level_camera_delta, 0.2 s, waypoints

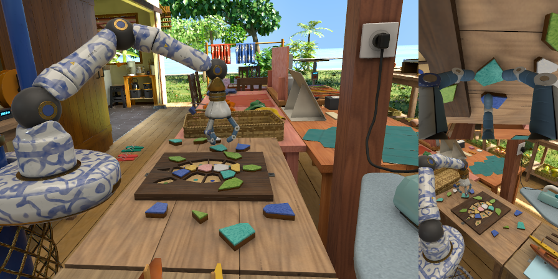R 22 307 1008, 0 100 -1, 56 1 83, 54, tips 0 -35 136, 30 17 136, -31 18 136. Base. Camera 348, -1 28 96, 100 4 0

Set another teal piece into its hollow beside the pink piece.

R500507504501497499500t500500499i500500500m500500500 B500500500
